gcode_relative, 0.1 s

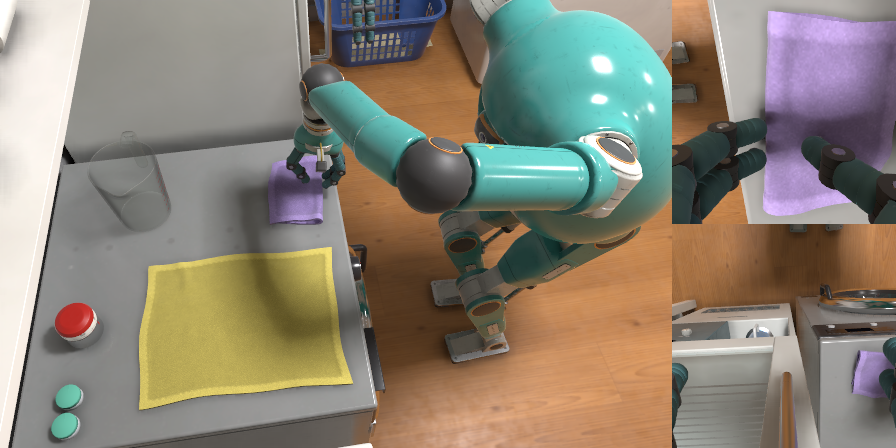R 391 -200 1101, 0 0 -100, 0 100 0, 126, tips 0 -75 146, 12 74 147, -12 74 147. L 507 22 892, 8 -1 -100, 99 -12 8, 23, tips 0 20 145, 12 -19 146, -12 -19 147. Camera 561 699 1725, -8 -56 -83, -99 15 -1

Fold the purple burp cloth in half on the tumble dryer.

T2 G91 G1 X-1.0 Y-0.9 Z-6.1 A0.0 B0.0 C0.0 S23.4
